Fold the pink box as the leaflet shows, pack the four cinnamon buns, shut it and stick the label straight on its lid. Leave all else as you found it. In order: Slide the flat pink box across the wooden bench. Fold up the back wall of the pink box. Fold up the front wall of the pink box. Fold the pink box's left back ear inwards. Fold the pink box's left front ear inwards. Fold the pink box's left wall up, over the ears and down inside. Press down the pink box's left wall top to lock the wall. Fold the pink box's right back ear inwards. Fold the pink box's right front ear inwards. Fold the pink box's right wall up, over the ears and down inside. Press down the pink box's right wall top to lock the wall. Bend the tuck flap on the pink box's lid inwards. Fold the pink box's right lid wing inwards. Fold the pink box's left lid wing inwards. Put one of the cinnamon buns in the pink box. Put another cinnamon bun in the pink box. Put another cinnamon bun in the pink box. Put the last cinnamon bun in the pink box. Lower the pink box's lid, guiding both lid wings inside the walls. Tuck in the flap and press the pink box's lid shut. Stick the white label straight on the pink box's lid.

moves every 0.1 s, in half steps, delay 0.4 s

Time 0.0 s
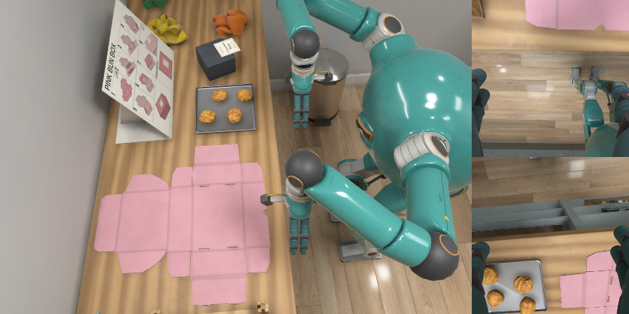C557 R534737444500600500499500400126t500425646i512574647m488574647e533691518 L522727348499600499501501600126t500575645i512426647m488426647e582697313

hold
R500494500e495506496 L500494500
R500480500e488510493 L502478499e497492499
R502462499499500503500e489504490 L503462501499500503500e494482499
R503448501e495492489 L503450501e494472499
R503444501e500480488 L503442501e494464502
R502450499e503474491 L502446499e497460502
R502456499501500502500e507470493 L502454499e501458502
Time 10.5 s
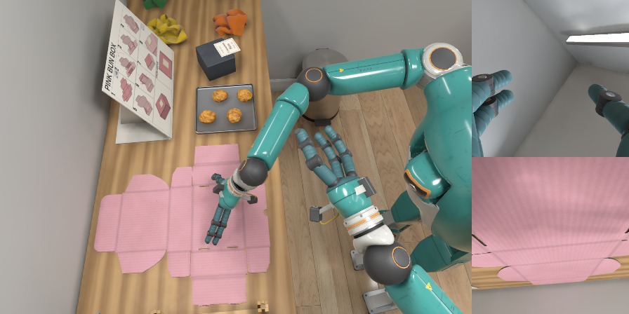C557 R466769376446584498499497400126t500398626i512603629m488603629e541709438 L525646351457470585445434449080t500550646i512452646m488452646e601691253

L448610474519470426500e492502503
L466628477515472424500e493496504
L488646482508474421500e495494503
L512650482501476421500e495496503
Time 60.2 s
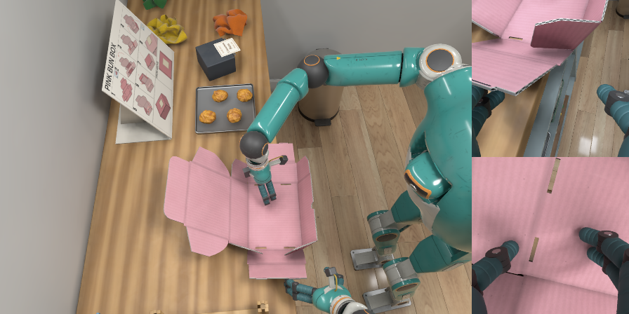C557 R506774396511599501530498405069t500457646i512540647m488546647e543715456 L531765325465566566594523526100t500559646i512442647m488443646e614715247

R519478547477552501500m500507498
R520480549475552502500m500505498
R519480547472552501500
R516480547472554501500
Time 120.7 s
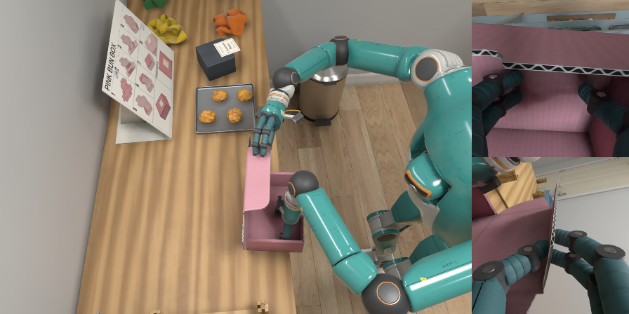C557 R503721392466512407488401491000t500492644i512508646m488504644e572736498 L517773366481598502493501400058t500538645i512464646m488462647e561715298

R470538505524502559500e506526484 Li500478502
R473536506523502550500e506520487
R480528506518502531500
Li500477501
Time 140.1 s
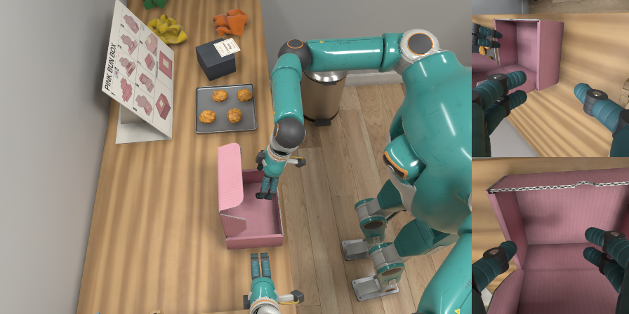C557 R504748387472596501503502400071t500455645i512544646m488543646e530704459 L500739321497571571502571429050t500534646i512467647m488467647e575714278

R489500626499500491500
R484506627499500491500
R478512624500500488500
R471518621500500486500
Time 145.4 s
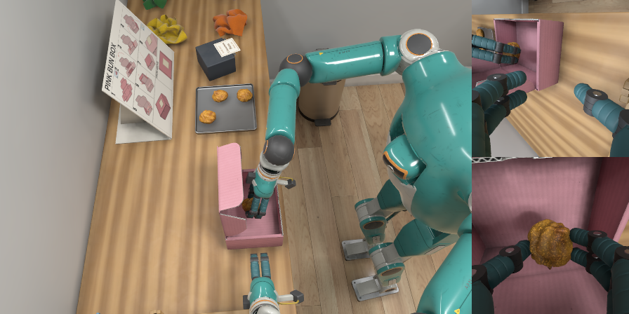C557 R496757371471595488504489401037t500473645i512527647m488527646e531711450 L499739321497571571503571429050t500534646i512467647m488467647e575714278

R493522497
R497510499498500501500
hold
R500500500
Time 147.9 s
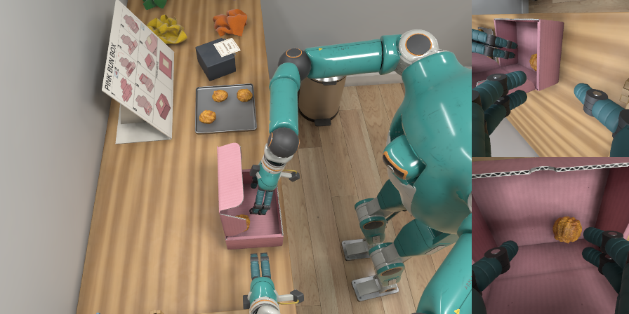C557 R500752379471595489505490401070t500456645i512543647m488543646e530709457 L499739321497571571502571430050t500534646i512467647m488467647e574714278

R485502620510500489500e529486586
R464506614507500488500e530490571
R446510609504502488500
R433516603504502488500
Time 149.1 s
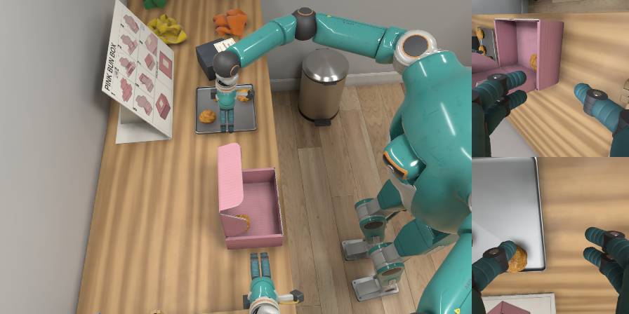C557 R477755451494600499503500400072t500455645i512544647m488543646e540706495 L499739321497571571503571429050t500534646i512467647m488467647e575714278

R493502507
hold
hold
L500500500
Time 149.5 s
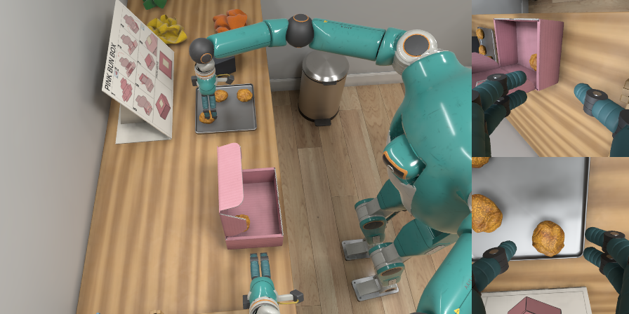C557 R465758465501600500503500400072t500455645i512544647m488543646e537706488 L499739321497571571503571429050t500534646i512467647m488467647e575714278

hold
R497504499t500502500i500499500m500499500
R493514500
R488530500
R483544499i500499500m500498500
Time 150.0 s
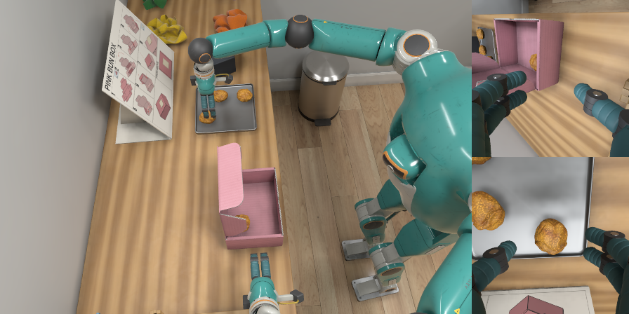C557 R465758466500600500503500400072t500455645i512544647m488543646e536706487 L499739321497571571503571429050t500534646i512467647m488467647e575714278

R481548500t500504500i500495500m500495500
R486546500
R491538501t500501500i500499500m500499500
R496526500t500502500i500499500m500499500
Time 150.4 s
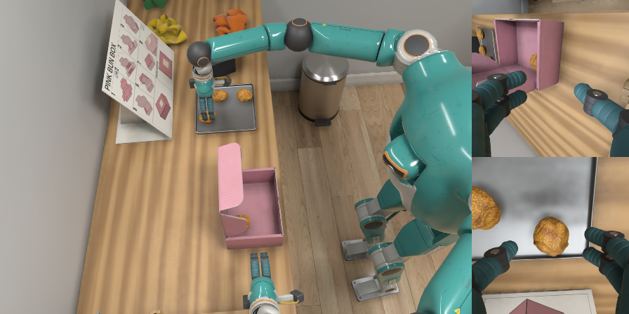C557 R463762466500600500503500400070t500456645i512543647m488543646e535707485 L499739321497571571503571429050t500534646i512467647m488467647e575713278

R497514499t500503500i500497500m500497500
R500506500t500512500i500488500m500488500
Rt500512500i500488500m500488500
Rt500512500i500488500m500488500
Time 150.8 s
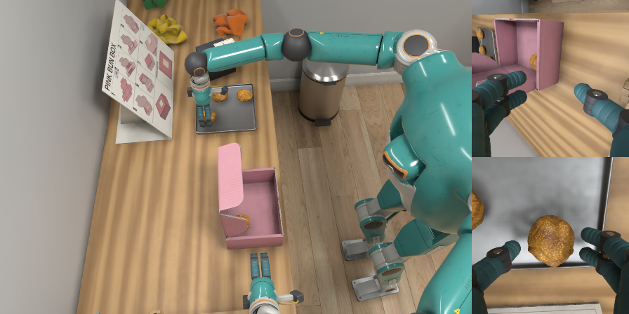C557 R460771466500600500503500400063t500459645i512540647m488539646e534711479 L499739321497571571503571429050t500534646i512467647m488467647e575714278

Rt500502500i500498500m500499500
Rt500502499i500498499m500499500
R500492500t500502499i500498499m500499500
R500480500
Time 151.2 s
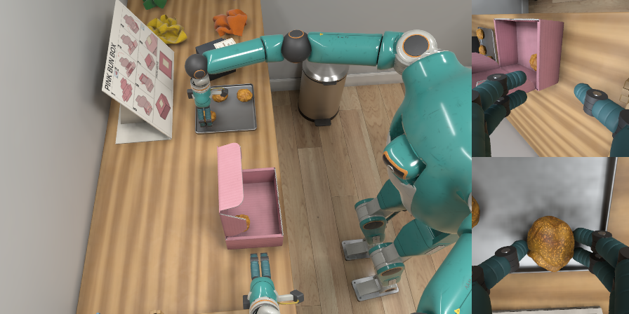C557 R460773466500600500503500400043t500470646i512530647m488529646e534712479 L499739321497571571503571429050t500534646i512467647m488467647e575713278

R504466495
R514454484499498503500e508476535
R530452469499498506500e518478553
R549458451500500507500e524486559
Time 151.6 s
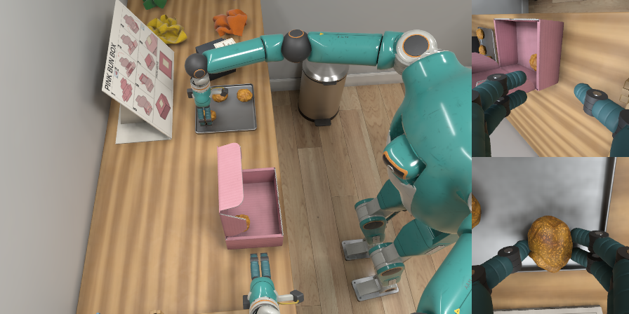C557 R460771466500600500503500400039t500472645i512528647m488528647e534712479 L499739321497571571503571429050t500534646i512467647m488467647e575714278

R562462434499500510500e524490556
R577472417498500511500e522494548
R587470406499500513500
R592466402499500513500
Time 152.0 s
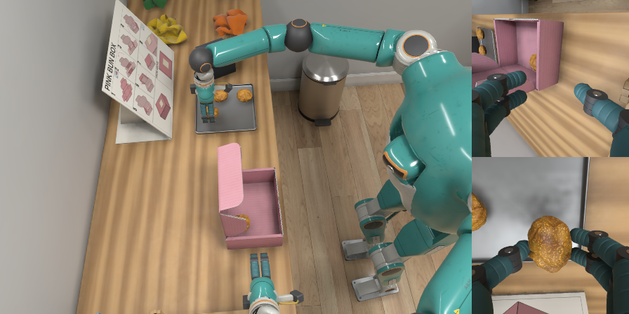C557 R465762461497600500503500400038t500472645i512528647m488527647e536708486 L499739321497571571502571430050t500534646i512467647m488467647e574714278

R591470401499500513500
R585470402499500513500
R575474399499500513500
R556482395503500512500
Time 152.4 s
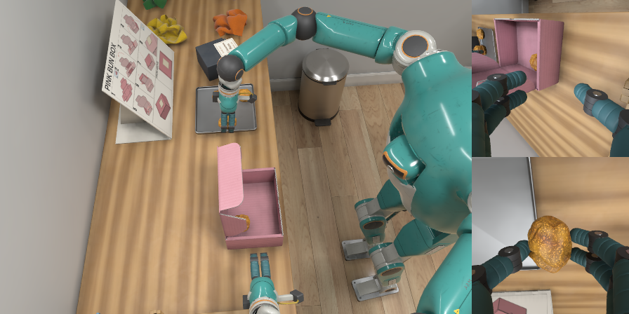C557 R481755443487599500503501400038t500472645i512528646m488527647e540706496 L499739321497571571502571430050t500534646i512467647m488467647e574714278

R534490390507500510500
R512498385510500508500e463492388
R495508389510502508500e469492379
R482520399510502508500
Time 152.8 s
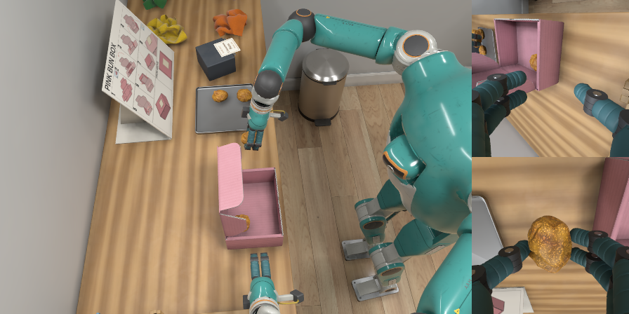C557 R499749422477597500503501400038t500472645i512527646m488527647e539705493 L499739321497571571503571429050t500534646i512467647m488467647e574714278

R476536418508500505500
R468546440505500504500
R465556461
R469560477
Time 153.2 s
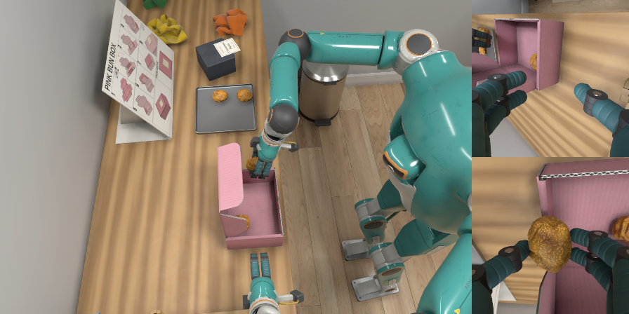C557 R501749401471596507502507400038t500472645i512527646m488527647e531704470 L499739321497571571502571429050t500534646i512467647m488467647e575713278

R474556489
R479550497
R484538501
R491528501
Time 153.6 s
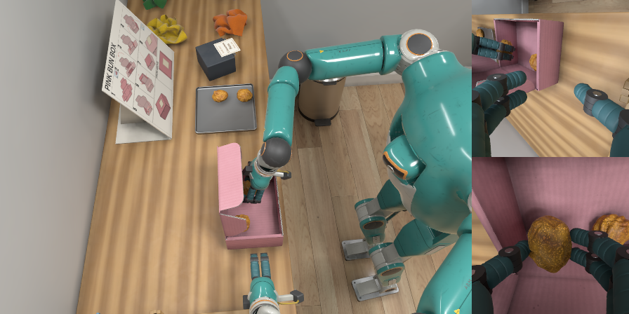C557 R493760386469594511501512401038t500472645i512527646m488527647e530708453 L499739321497571571503571429050t500534646i512467647m488467647e575714278

R496518500
hold
hold
R501500502
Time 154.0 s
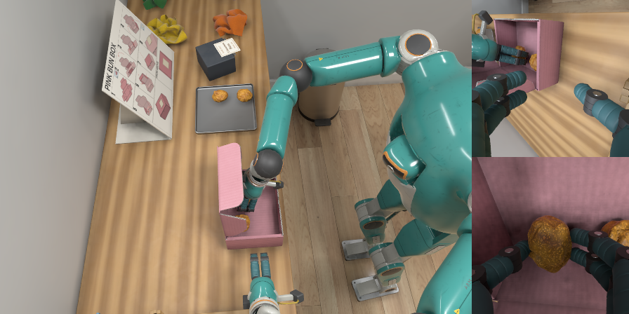C557 R489770386469594511501512401038t500472645i512527646m488527647e531713450 L499739321497571571503571429050t500534646i512467647m488467647e575714278

hold
Rt500501500
Rt500498500i500502500m500503500
Rt500493500i500506500m500507500
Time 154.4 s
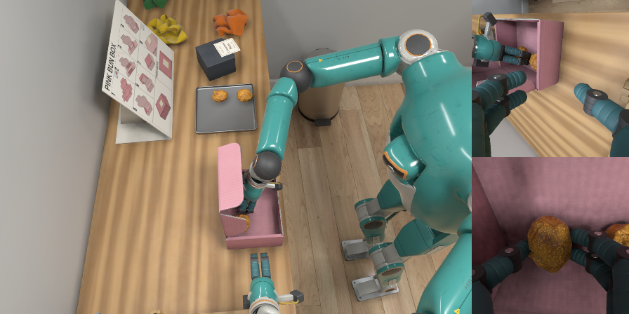C557 R489772386469594511501512401038t500472645i512527646m488527647e531715450 L499739321497571571503571429050t500534646i512467647m488467647e575714278

Rt500491500i500508500m500509500
hold
Ri500504500
hold
hold
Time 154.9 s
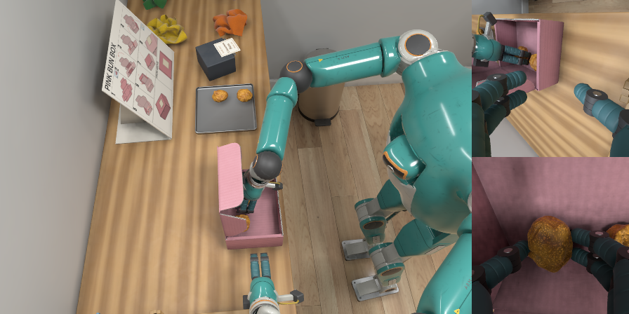C557 R489772386469594511501512401043t500470645i512530646m488530647e531715450 L499739321497571571503571429050t500534646i512467647m488467647e575714278

R502494499t500499500i500502500m500501500
R507478500
R518456502t500499500i500501500
R533434510
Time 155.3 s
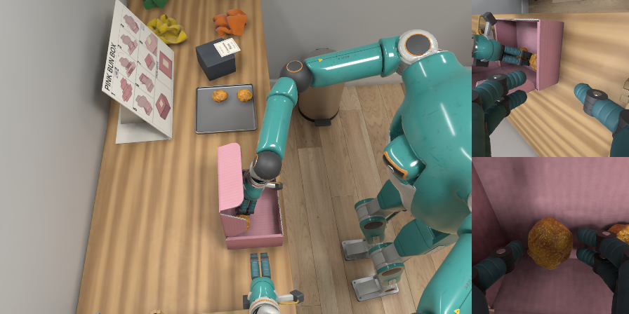C557 R489772386469594511501512401055t500463645i512535646m488536647e531715450 L499739321497571571503571429050t500534646i512467647m488467647e575714278

R541424523499500498500t500493500i500506500m500507500e496458534
R545432547497500495500t500492500i500507500m500508500
R541448574493500493500t500494500m500506500
R531468599491500489500
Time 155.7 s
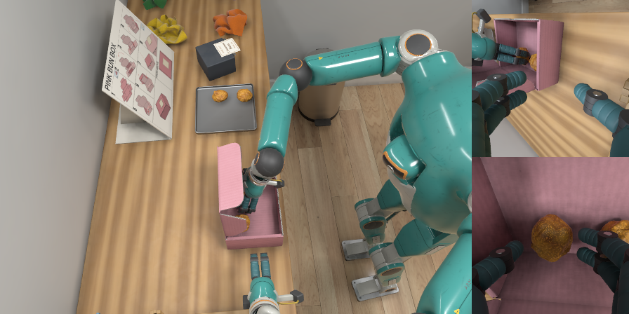C557 R491767386469594511501512401057t500463645i512537646m488536647e531712452 L499739321497571571503571430050t500534646i512467647m488467647e574714278

R518482617490502488500
R507494629489506486500
R500502633490510485500
R494508635494516487500
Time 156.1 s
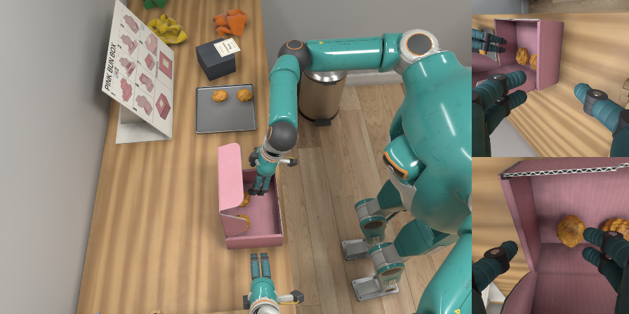C557 R500753396471595508502509400070t500456645i512542646m488543647e530706464 L499739320497570571503571430050t500534646i512467647m488467647e575714278

R489512631497520488500e556488595
R488516632499522487500
R487516630499524487500
R488516632498524489500
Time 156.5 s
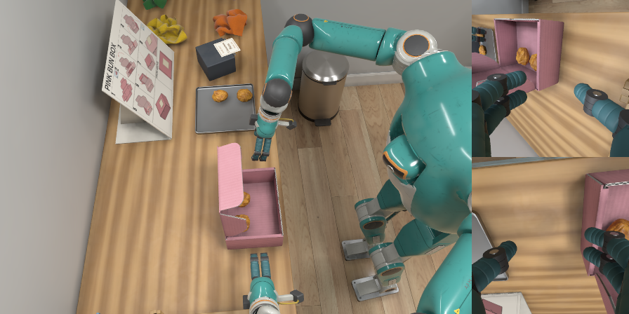C557 R502750422480598501498500400071t500455645i512543646m488543647e538706492 L499739321497571571503571430050t500534646i512467647m488467647e575714278

R485514631498524489500
R486514633500524488500
R487514620498522489500
R492510594500516493500
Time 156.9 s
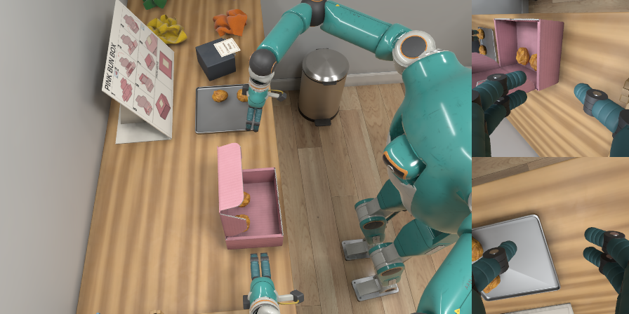C557 R500754451489599501482499402071t500455645i512543646m488543647e551704510 L499739321497571571503571430050t500534646i512467647m488467647e575714278

R495506563501512494500
R497504528
hold
hold
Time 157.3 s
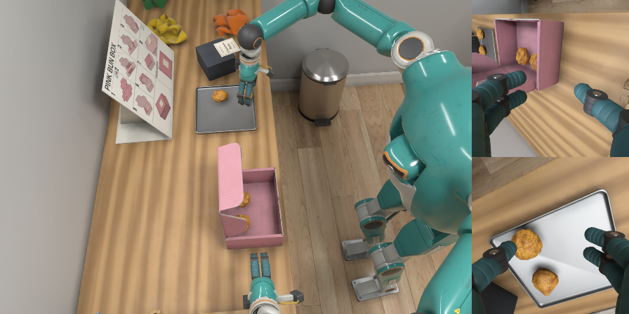C557 R497757479498600500465499406071t500455645i512543646m488543647e561701520 L499739321497571571503571430050t500534646i512467647m488467647e575714278

hold
R497510502t500502500i500499500m500499500
R492522505
R488538508e495508496
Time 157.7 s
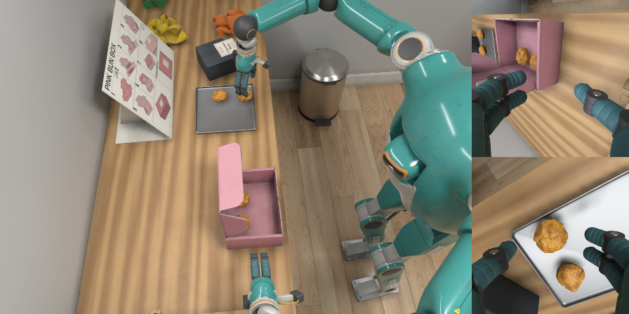C557 R497757487500600500460500408071t500455645i512543646m488543647e563701521 L499739321497571571503571429050t500534646i512467647m488467647e575714278

R487546509i500498500m500499500
R487548506t500501500i500499500
R492546505t500502500i500499500m500499500
R495532503m500499500
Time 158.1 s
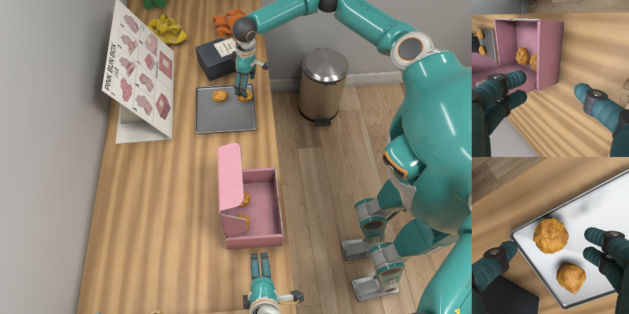C557 R496760487500600500460500408070t500456645i512543646m488543647e562702521 L499739321497571571503571429050t500534646i512467647m488467647e575714278

R498520501t500507500i500492500m500493500
Rt500512500i500488500m500488500
Rt500512500i500488500m500488500
Rt500512500i500488500m500488500
